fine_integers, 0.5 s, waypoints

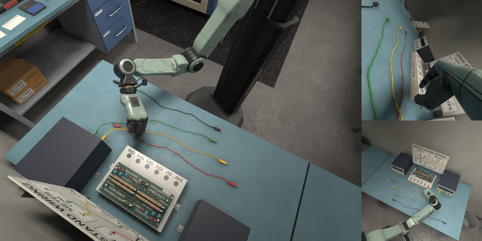R 705 165 79, 46 29 -84, -13 96 27, 10, tips 19 36 149, 21 77 150, 8 53 89, -13 48 79. Base. Camera 716 510 816, -26 -36 -90, -86 51 4
70470,16535,7926,-780,26134,3982,997,1939,3578,14884,2061,7704,15016,755,5264,8927,-1344,4824,7932,0,0,0

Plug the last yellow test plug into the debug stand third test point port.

60806,26225,8411,5145,29818,6126,935,1927,3593,14883,2071,7644,15062,742,5283,8938,-1346,4819,7936,25,0,5
